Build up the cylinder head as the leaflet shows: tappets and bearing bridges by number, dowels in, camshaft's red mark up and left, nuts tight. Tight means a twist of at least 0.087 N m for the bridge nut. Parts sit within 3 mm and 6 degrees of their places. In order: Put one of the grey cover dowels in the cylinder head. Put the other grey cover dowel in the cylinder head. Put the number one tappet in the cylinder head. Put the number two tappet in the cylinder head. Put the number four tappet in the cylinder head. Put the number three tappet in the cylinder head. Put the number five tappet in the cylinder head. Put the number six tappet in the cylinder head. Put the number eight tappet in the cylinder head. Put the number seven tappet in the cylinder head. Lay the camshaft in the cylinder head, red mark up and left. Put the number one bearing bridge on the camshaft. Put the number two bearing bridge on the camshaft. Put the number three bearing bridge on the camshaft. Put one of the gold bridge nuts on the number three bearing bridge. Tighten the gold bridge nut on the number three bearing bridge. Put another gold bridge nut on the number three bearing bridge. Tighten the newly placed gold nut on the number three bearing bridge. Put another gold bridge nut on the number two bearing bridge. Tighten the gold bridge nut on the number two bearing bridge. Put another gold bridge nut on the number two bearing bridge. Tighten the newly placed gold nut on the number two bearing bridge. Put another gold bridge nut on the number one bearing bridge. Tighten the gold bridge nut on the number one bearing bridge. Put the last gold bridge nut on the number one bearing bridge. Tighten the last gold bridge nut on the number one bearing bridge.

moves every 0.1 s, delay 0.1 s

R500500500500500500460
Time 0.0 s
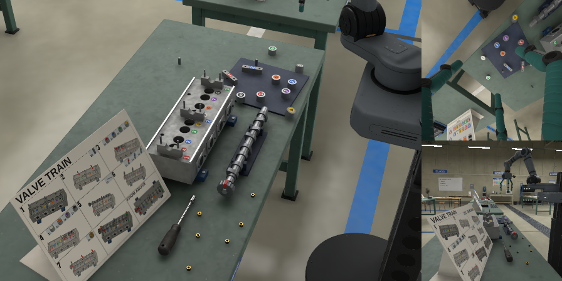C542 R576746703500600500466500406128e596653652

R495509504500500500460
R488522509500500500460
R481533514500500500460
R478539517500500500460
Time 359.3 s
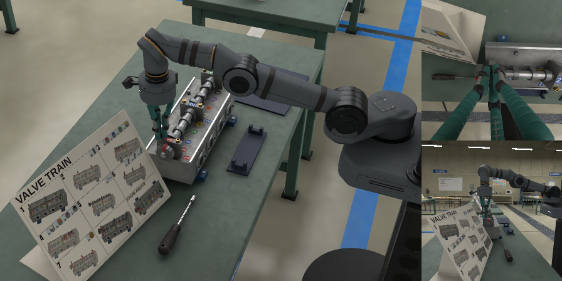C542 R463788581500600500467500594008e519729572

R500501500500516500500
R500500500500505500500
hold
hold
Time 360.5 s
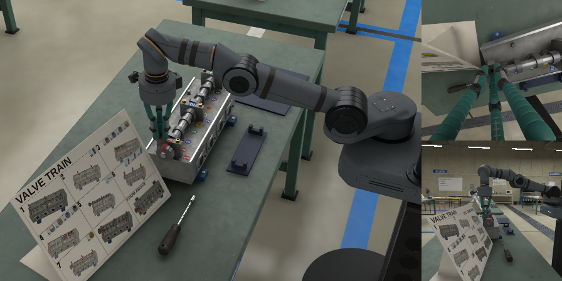C542 R464788581501600500479500598016e520727572

R500500501500448500500
R500500500500444500500
R500500500500443500500
R500500500500444500500e502490501
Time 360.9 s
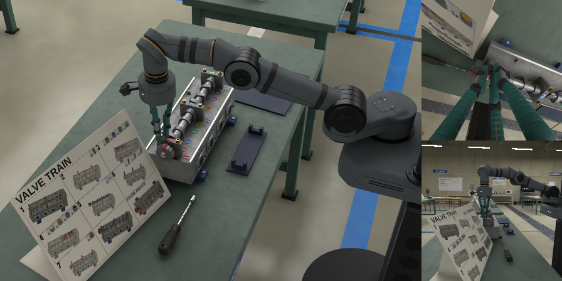C542 R464788581501600500422501563016e521723572

R500499500499444500500
R499499500499444500500
R500500500500443500500
R500500500499443501500e502492502
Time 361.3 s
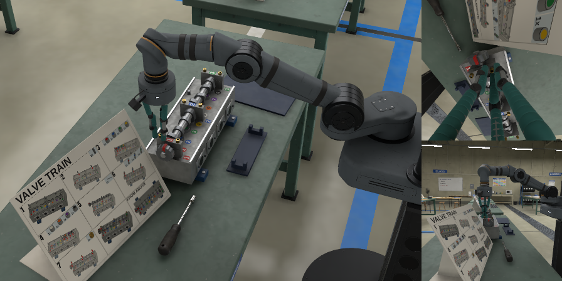C542 R464788581501600500404501471016e521717574

R500500500499444500500
R500499500500444500500
R500500500500444500500
R500500500500444500500
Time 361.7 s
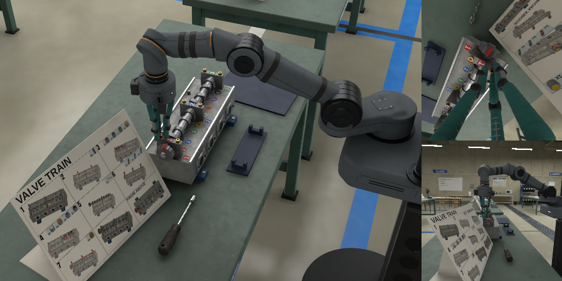C542 R464788581501600500451500413016e522715575

R500500500500444500500
R500500500499444500500
R500500500499443500500
R500500500500443500500
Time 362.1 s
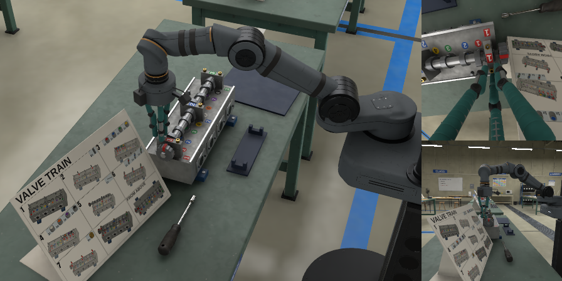C542 R464788581500600500545500411016e522711578

R500499500500444500500
R500499500500444500500
R501500501500444499500
R500501500500443499500
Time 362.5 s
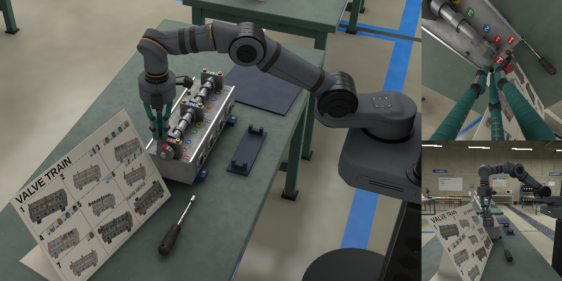C542 R464788581500600500597500476016e522710580

R500501500499446500500
R500500500499457500500
R500499500500470500483
R500500500500485500500
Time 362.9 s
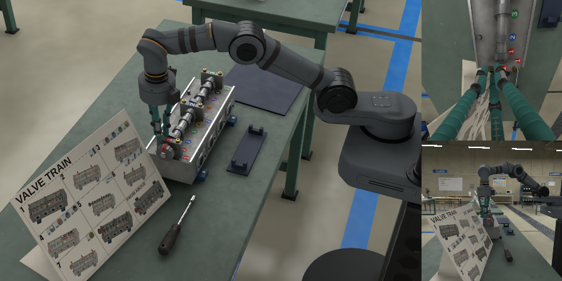C542 R464788581501600500588499547016e522711582

R500500500
hold
hold
R500500500500500500500
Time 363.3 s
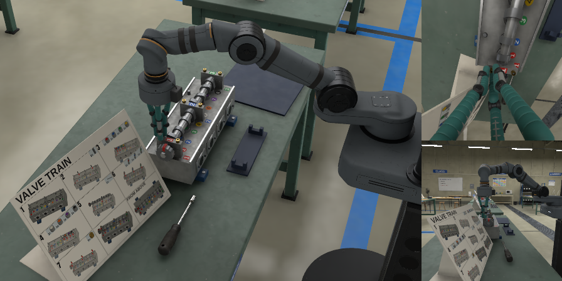C542 R464788581501600500584499554009e522711582

R500500500500502500500
R500500500500514500500
R500500500500529500500e501499494
R500500500500543500500
